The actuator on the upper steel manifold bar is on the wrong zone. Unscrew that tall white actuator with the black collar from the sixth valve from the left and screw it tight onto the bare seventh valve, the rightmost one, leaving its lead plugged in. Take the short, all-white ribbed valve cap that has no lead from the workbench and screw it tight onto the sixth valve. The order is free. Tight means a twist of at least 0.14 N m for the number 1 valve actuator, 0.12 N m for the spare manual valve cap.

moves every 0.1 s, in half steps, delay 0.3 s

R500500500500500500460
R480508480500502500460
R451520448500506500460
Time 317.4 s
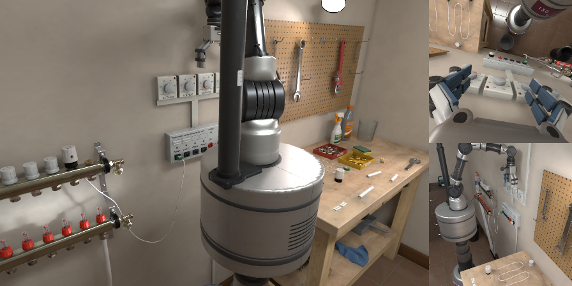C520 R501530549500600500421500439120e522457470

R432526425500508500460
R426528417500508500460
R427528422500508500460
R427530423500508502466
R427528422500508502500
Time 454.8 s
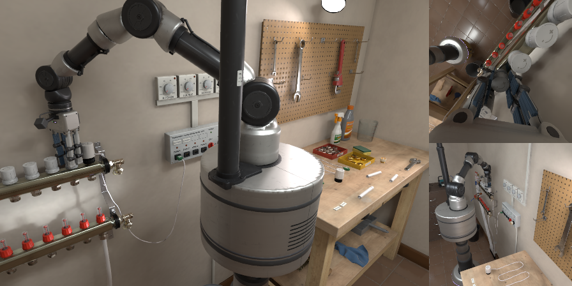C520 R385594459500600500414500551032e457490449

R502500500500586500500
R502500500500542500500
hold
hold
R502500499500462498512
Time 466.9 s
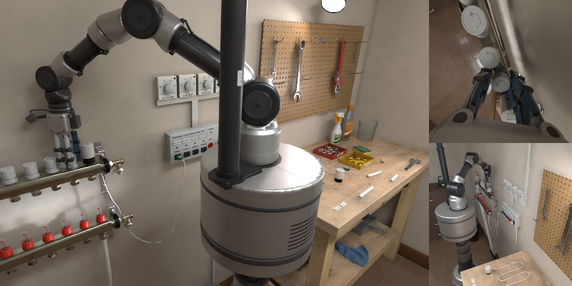C520 R385594459500600500493500600046e457490449

R500442500
R504414499500496500500
R512406493500492500500
R522418485500484500500
R533434477500476500500
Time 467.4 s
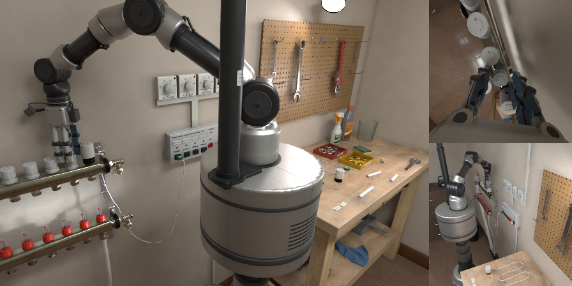C520 R385586459500600500492500600050e458488449

R542450474500470498500
R544462472500468498500
R544470472500466500500
R544474474498466500500
R535478478499474498500
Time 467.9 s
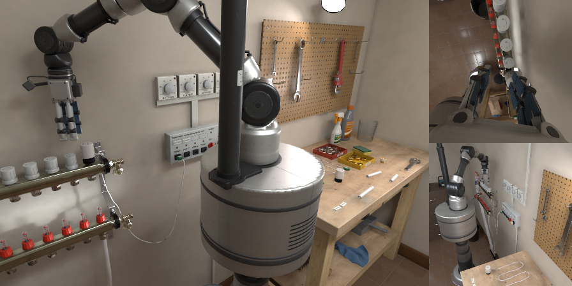C520 R393568454500600500473500596050e469476446

R515488489500488498500
hold
R498502501
hold
hold
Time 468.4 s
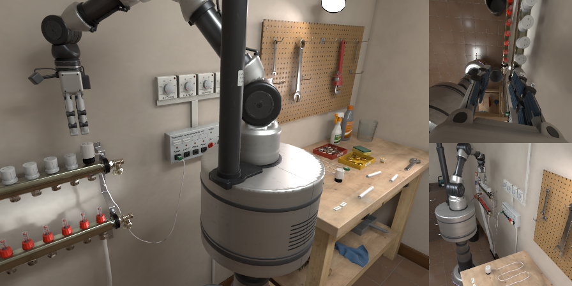C520 R401562449500600500453500588050e477468443

hold
hold
hold
hold
hold
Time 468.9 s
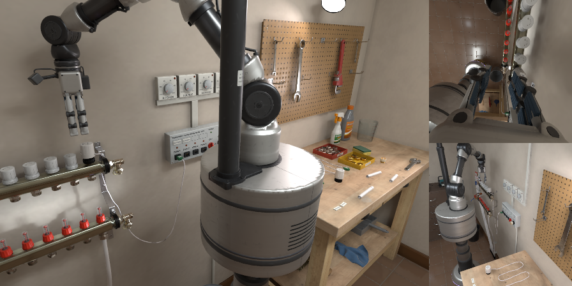C520 R401563449500600500453500588050e477468443

hold
hold
hold
hold
hold
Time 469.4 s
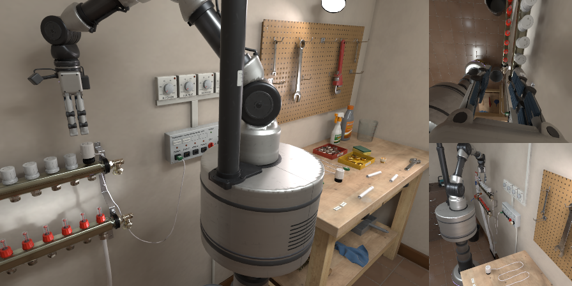C520 R401563449500600500453500589050e477468443

hold
hold
hold
hold
hold
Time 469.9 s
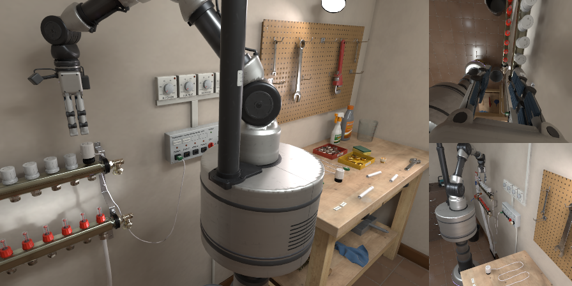C520 R401563449500600500453500589050e477468443

done
